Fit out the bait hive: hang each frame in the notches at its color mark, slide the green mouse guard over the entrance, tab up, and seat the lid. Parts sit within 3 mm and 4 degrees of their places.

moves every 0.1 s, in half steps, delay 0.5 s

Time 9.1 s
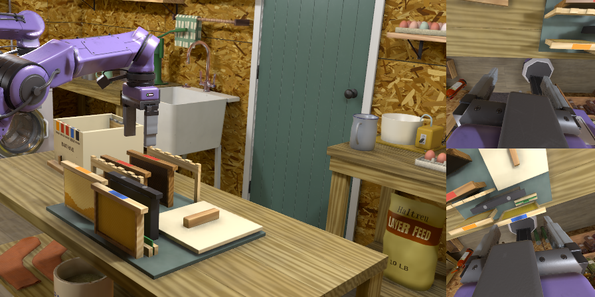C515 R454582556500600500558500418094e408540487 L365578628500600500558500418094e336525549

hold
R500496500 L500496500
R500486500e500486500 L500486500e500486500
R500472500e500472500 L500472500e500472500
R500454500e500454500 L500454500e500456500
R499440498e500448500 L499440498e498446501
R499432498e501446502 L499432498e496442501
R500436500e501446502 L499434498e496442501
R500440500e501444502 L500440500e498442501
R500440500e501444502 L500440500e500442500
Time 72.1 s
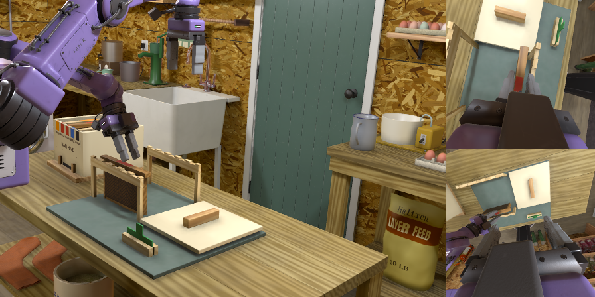C515 R477544595500600500566500425094e439502521 L441611611539584462430500428027e340539640

hold
hold
L500502500500500500473
hold
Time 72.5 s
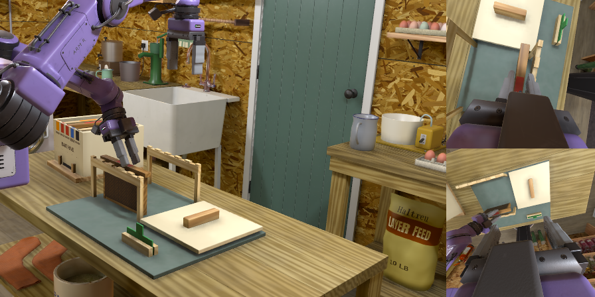C515 R477544595500600500566500425094e439502521 L440615611539584462430500428027e340540640

hold
hold
hold
hold
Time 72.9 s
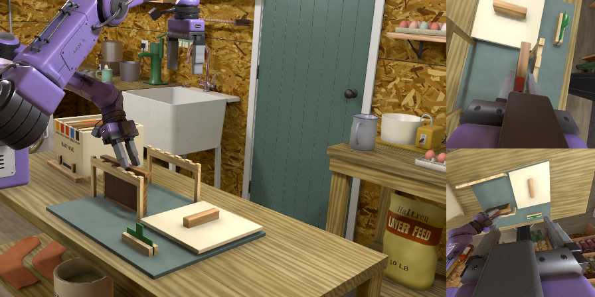C515 R477544595500600500566500425094e439502521 L441617611539584462431500428027e341541640

L500494500
L498484501
L497460505500498500500e485486500
L495436512500496500500e477480500
L488414531500494500500
L479402552500490500500
L470400577500486500500
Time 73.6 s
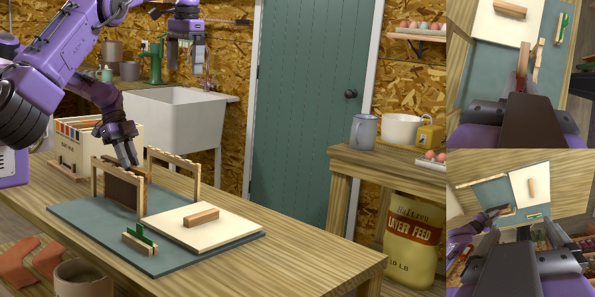C515 R477544595500600500566500425094e439502521 L441616611539584462431500428020e341541640

L465400595500482500500
L460404607500478500500
L458406614500478500500
L458406616500476500500e448488494
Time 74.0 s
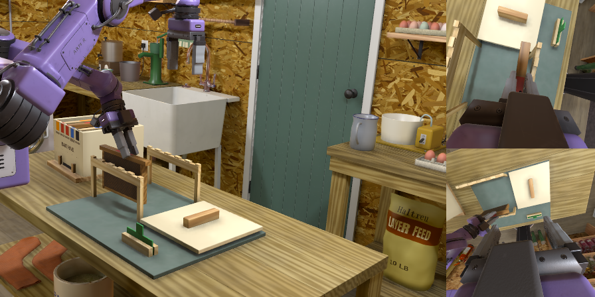C515 R477544595500600500566500425094e439502521 L440607614540584463432500427020e338538640

L458408616500476500500e459492495
L458416614500474500500
L458426614500472500500
L459444612500466500500
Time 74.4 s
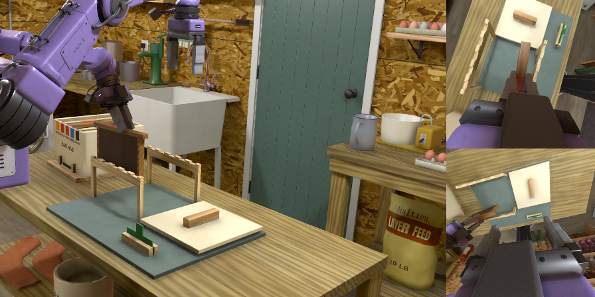C515 R477544595500600500566500425094e439502521 L434591628544584467440500420020e329533639

L461462609500460500500
L464480606500452500500
L463490604500450500500
L463496604500448500500
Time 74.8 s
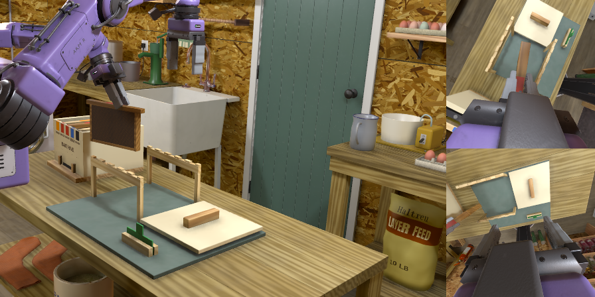C515 R477544595500600500566500425094e439502521 L428578646548584473451500413020e321532639

L463498604500448500500
L461500605500446500500e487506499
L461500605502446499500
L459500603502446501500
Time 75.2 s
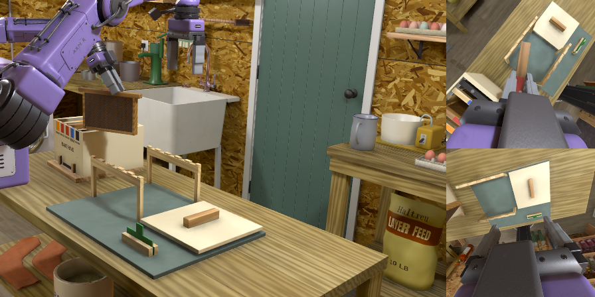C515 R477544595500600500566500425094e439502521 L421572663552584484471500404020e317531638

L461498603502448501500
L459498603501448502500
L461498603500448500500
L459498603500446500500
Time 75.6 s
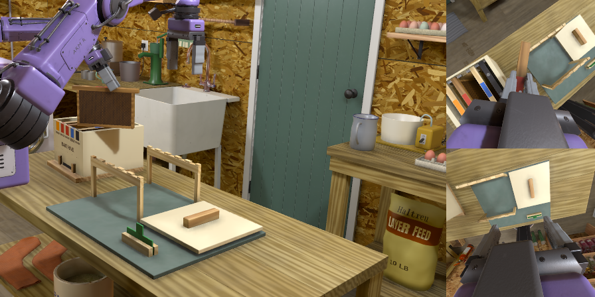C515 R477544595500600500566500425094e439502521 L416572680555584499499499400020e314531637

L458498601500448500500
L460498595502450499500
L465500583502456499500e529500506
L473498564502466499500
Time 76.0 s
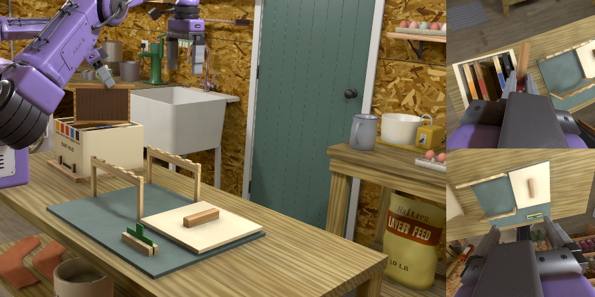C515 R477544595500600500566500425094e439502521 L409572696552584515527500404020e314530637

L482498545500476500500
L489498526
hold
hold
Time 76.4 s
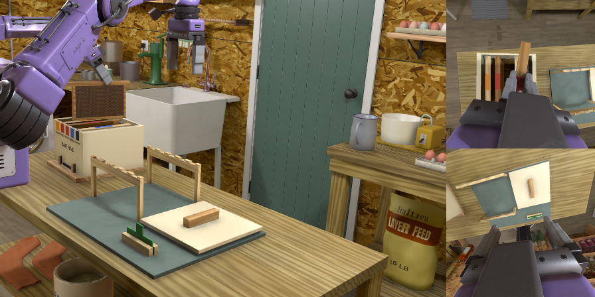C515 R477544595500600500566500425094e439502521 L403572712546584528553500415020e317529637

hold
hold
L499508498
L499522498
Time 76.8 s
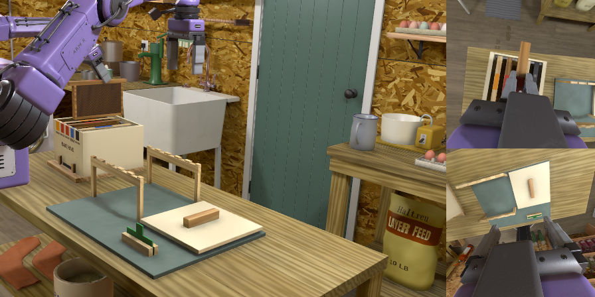C515 R477544595500600500566500425094e439502521 L400571720542584534563500423020e321529638

L499546498
L500568500
L500594500
L500612500
L499618498
L499616498
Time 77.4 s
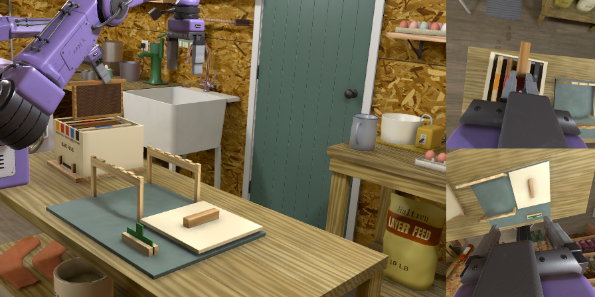C515 R477544595500600500566500425094e439502521 L400572720542584535564500423020e321530638

L499602498e504536507
L499586498e506534507
L499566498
L500550500
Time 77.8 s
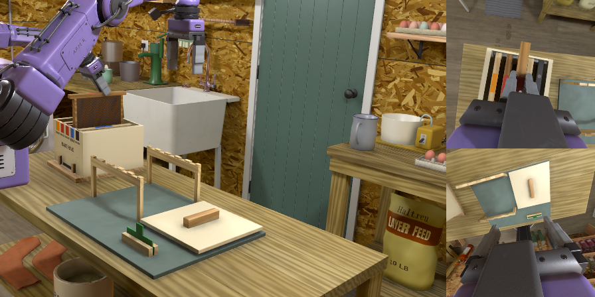C515 R477544595500600500566500425094e439502521 L400585720542584535564500423020e321533639

L499538498
L499530498
L499520498
L499514498500500500510
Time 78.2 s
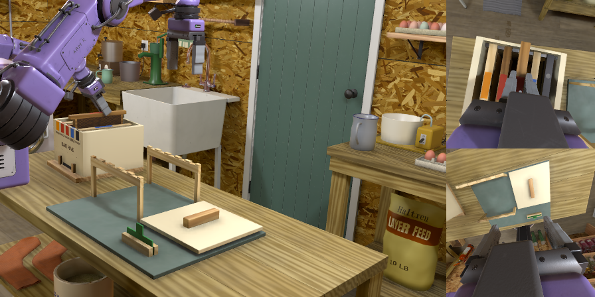C515 R477544595500600500566500425094e439502521 L400603720542584535564500423020e321539640

L500508500502500499507
hold
hold
hold
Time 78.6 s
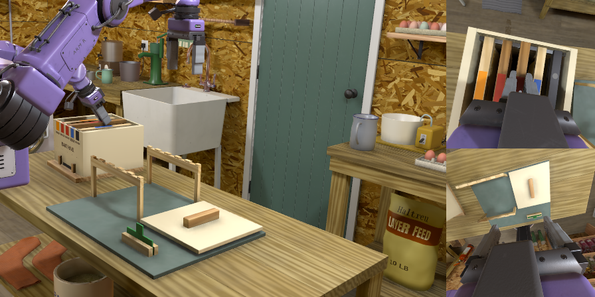C515 R477544595500600500566500425094e439502521 L400610720542584535564500423020e322541641

hold
hold
L499490498
L499478498
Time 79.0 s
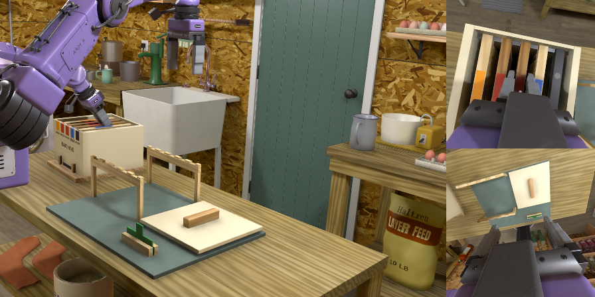C515 R477544595500600500566500425094e439502521 L400612720543583535564500423027e323542641

L499458498
L500440500
L500424500
L500422500
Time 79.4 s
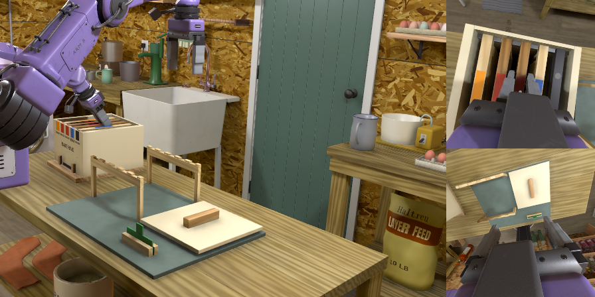C515 R477544595500600500566500425094e439502521 L400612720543583535564500423027e323542641

L500434500
L500452500
L500472500
L500486500
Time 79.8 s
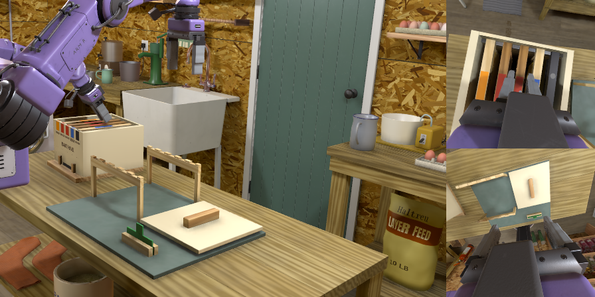C515 R477544595500600500566500425094e439502521 L400606720543583535564500423027e322540640

hold
hold
hold
B496500496
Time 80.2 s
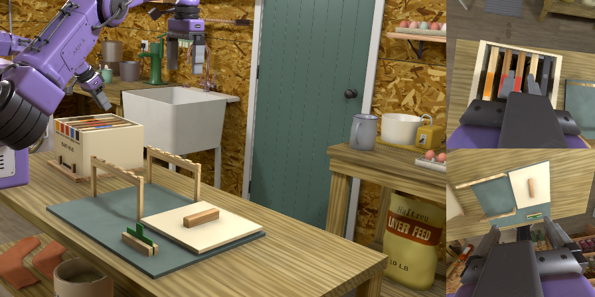C515 R477544595500600500566500425094e439502521 L400595720543583535564500423027e321536640

B486500485
B471501468
R495496491 L498494492500500500500 B456502449
R495492483 L498488486 B445503436
L500486485 B438504431
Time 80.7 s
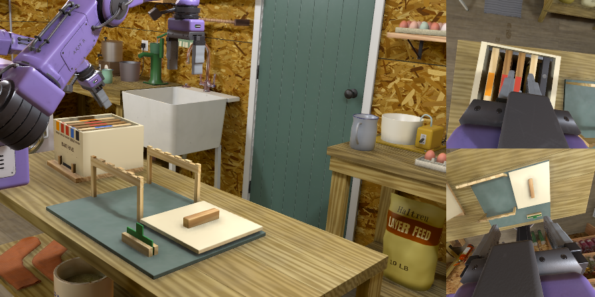C515 R477544595500600500566500425094e439502521 L400594720543583535564500423027e320535639

B437504430
B441504434
B449503444
B461503458
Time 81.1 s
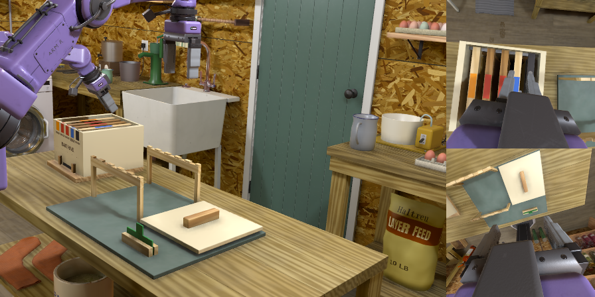C515 R475545577500600499559500419094e432502508 L410596708545584530556500417027e322536635

L502506506 B476502475
R505504505
R509506508 L502506508
R507506510
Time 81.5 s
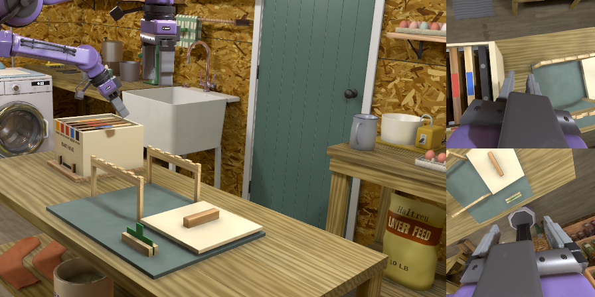C515 R464544536500600500543500410094e410502479 L425593678550583522540500408027e326535624

hold
hold
L496494493
L498496494
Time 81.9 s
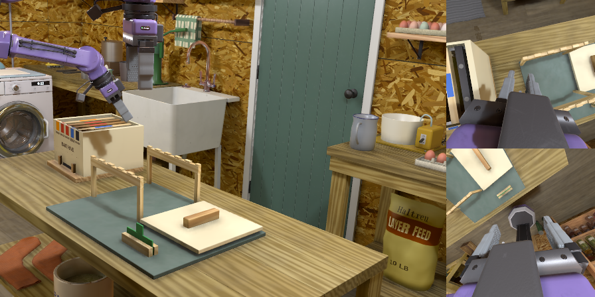C515 R458543523500600501537500407094e398502467 L429593667552583519534500406027e328535619

hold
hold
hold
hold
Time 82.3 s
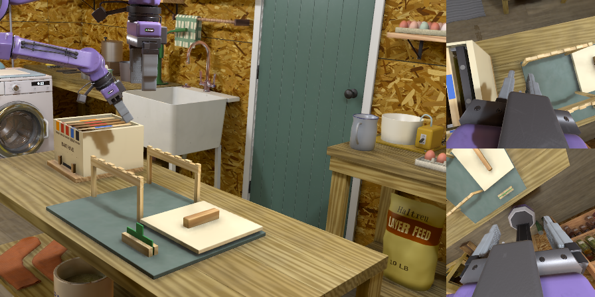C515 R459544526500600500538500407094e399502468 L429595669552584519534500406027e327535620

hold
hold
L502500487 B500500500
L507504473500498500519
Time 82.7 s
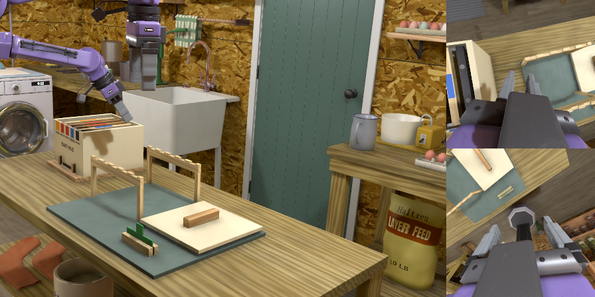C515 R459544525500600500537500407094e399502468 L429595669552584519534500406027e327535620

L511506445500494500500
L515508415500492500500
L521508386500488500500
L524512366500488500500e502456485
